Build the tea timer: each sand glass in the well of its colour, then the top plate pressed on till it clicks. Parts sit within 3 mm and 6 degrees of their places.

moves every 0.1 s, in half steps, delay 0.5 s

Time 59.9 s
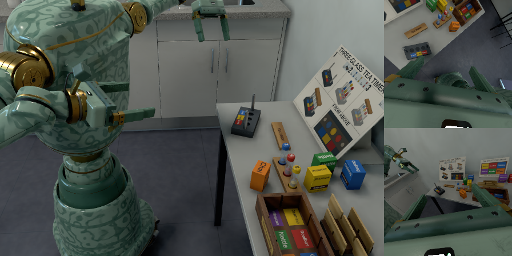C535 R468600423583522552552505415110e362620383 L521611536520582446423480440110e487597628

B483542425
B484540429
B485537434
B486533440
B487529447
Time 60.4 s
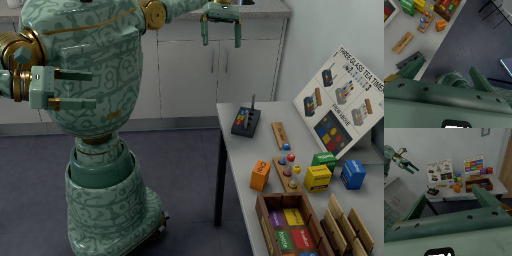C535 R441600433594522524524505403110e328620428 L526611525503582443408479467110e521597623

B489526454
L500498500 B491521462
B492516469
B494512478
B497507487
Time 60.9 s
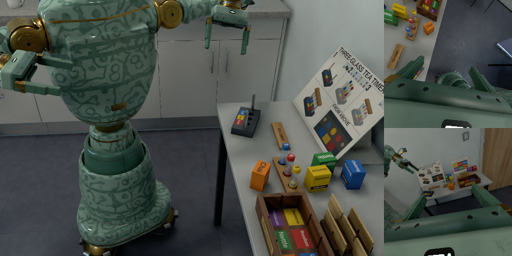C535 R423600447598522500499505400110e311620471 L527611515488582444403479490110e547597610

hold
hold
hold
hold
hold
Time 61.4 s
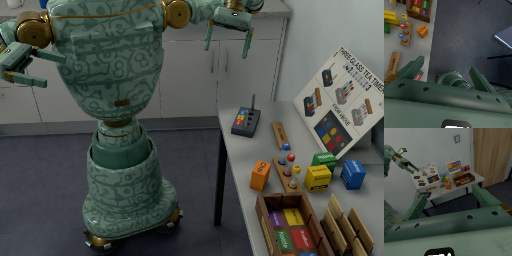C535 R415600455597522489488505401110e306620495 L527610510482582445402479502110e559597602

hold
hold
hold
L510508504500500500460
L523522508497500499460
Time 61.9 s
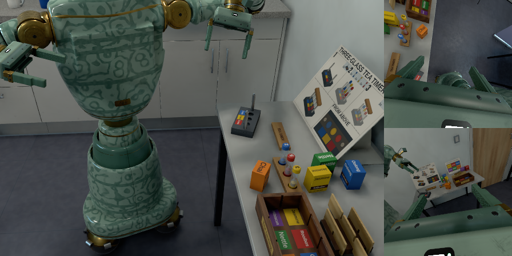C535 R415600455597522489487505401110e306620496 L527611510482582445402479502110e560597601

L541540509494502496460
L555556507491504495473
L565568501491504493500
L567574489490504491500
L565576475487504490500
L560578462485506489500
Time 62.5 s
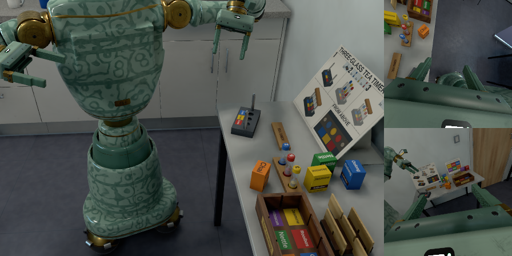C535 R414600455597522489487505401110e306620496 L530614511482581444402480503070e560605599

L555576451485506489500
L555574445485504489500
L553570439485504489500
L554566436485504491500e489536463
L555562434489502494500e494532450
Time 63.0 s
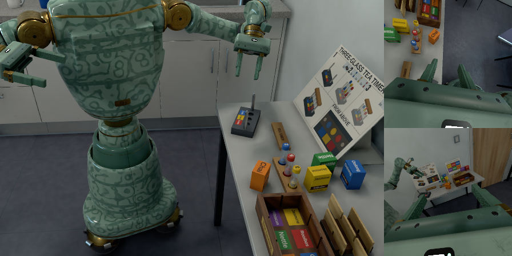C535 R415600455597522489487505401110e306620496 L547632507484576437401487509050e554631601

L554560432491502495500e498526442
L555556429493502494500e501520435
L557552429e500516426
L553548430497498497500
L545542438497498497500
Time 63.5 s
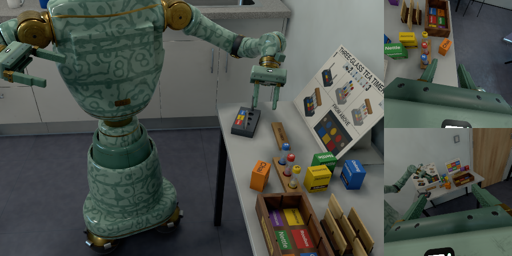C535 R415600455597522489487505401110e306619496 L561651492486568428401496515050e550641596

L533530456
L523518471
L514508486499500498500
hold
hold
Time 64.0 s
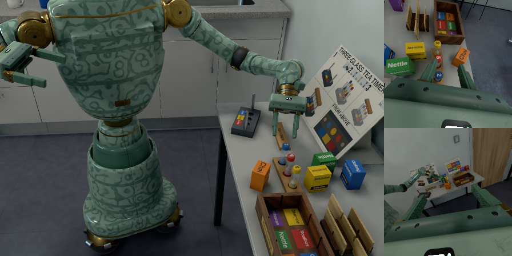C535 R415600455597522489487505401110e306620496 L576666474486566426401499517050e550646578

hold
hold
L500510496499498498500
L501522491
L499532487
L499532483500498500500
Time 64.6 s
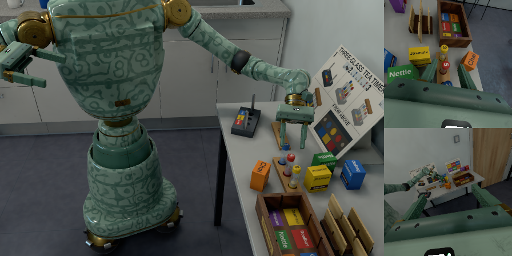C535 R415600455597522489487505401110e306620496 L580669468487565426401500517050e549646570

L498528484
L497520488
L500510494
L499502498
hold
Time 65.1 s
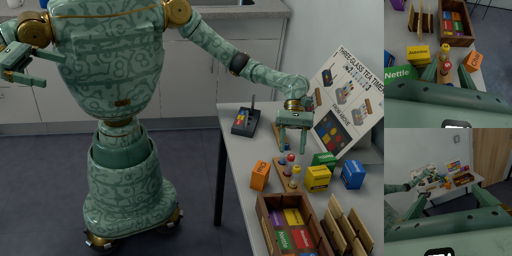C535 R415600455597522489487505401110e306620496 L580675466488565425401500516050e548647568

L498500501500500500460
L500498500500500500460
L501498502500500500460
hold
L501496502
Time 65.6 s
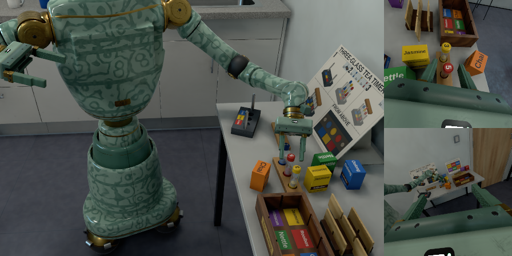C535 R415600455597522489487505401110e306620496 L580678464489565425401500515050e546649565

L500484500
L496468502
L479456511500506500500
L458456524500512500500e506496530
L443474550500520500500e503504553
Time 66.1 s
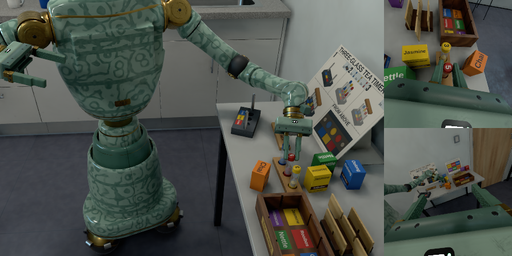C535 R415600455597522489487505401110e306620496 L580678464489565425401500516022e547649565

L438492576500524500500e499504576
L456498597501524502500e501496591
L476494610501522502500e503484594
L489494613501522502500e501478595
L491492614501520502500e495474591
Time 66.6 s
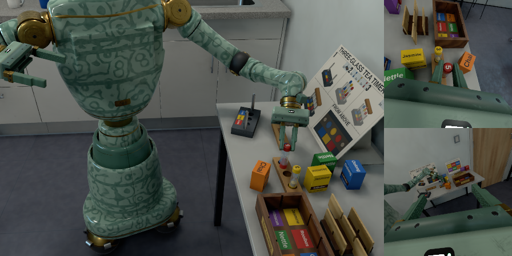C535 R415600455597522489487505401110e306620496 L574669467485565426402501521022e548647569

L495490613501520502500e488474585
L500490613501520502500e485474578
L502492614501518502500e480478571
L495494608500516500500
L471502590500514500500
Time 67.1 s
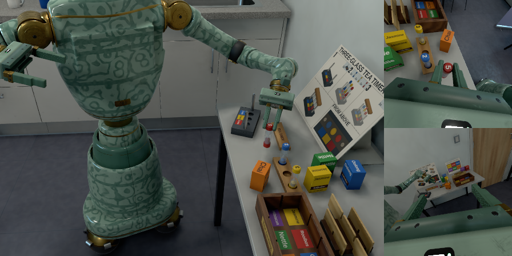C535 R415600455597522489487505401110e306620496 L566668494471566430408501539022e548645592

L446512568
L448514541501504502500
L461510521
L480506508
hold
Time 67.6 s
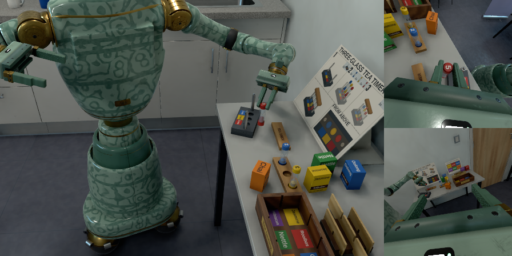C535 R415600455597522489487505401110e306620496 L564666522461565435415501553022e543640613

hold
hold
L497508499
L497516497
L499518498
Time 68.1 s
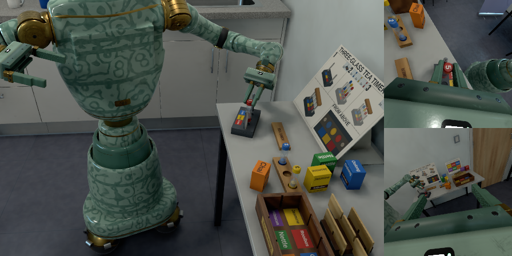C535 R415600455597522489487505401110e306620496 L554669530458566437417500555022e534642622

L500518500
L500518500
L500516500500502500514
hold
L500502500
hold
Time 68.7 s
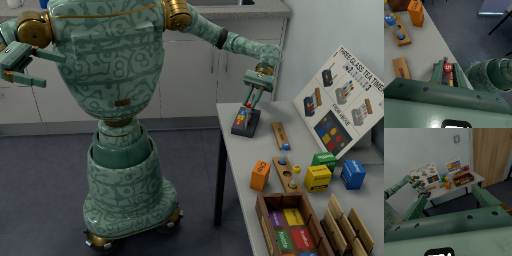C535 R415600455597522489487505401110e306620496 L554672530458565437417500555022e534643622

L499498503
L502482504
L503466503500498500500
L511450491500496500500e512494493
L520448470500494500514
L528472436500488500500
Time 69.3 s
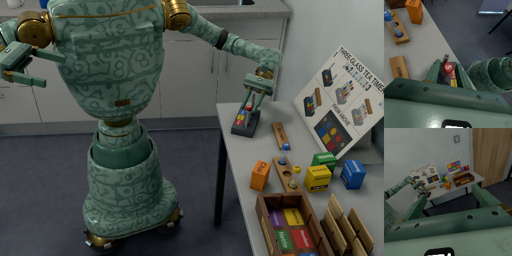C535 R415600455597522489487505401110e306620496 L554675530458565437417500556036e534643622

L533504408500484500500
L538516395497482499500
L540512392497482499500e534512421
L540508392499482498500e532512415
L541504392499482498500e526512411
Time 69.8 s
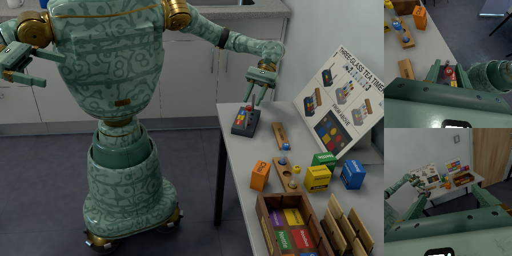C535 R414600455597522489487505401110e306620496 L556666527459565436416500554038e536642620

L541504392497480499500
L539502391497480499500
L537502391499482498500
L535500392499482498500
L532500395497482499500e491504395
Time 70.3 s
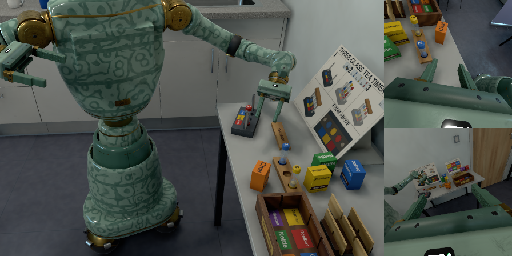C535 R415600455597522489487505401110e306619496 L566668501469565431409500541050e547643601

L528500406497484499500
L520500429499488498500
L513500453498492496500
L506500478499494498500
L501500493
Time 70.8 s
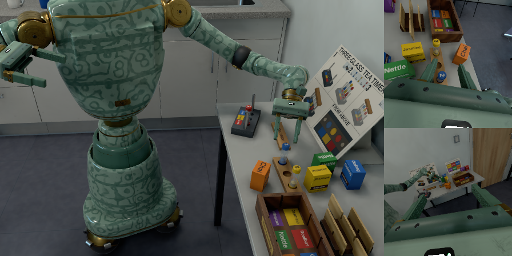C535 R415600455597522489487505401110e306619496 L577668472481565426403500525050e551644574

hold
hold
L498512494
L497526488
L497534482
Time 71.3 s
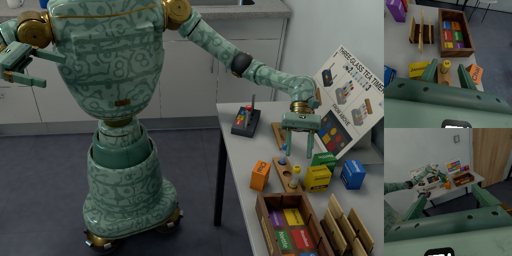C535 R415600455597522489487505401110e306619496 L582669456488564424401500516050e549643557

L496536480
L494532481
L498524484
hold
L499502498
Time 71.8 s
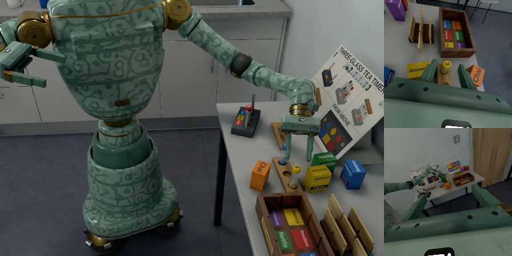C535 R415600455597522489487505401110e306620496 L581671454488564424401500516050e548644556

hold
L498500501500500500460
L500500500500500500460
L500500500500500500460
L501498502500500500490
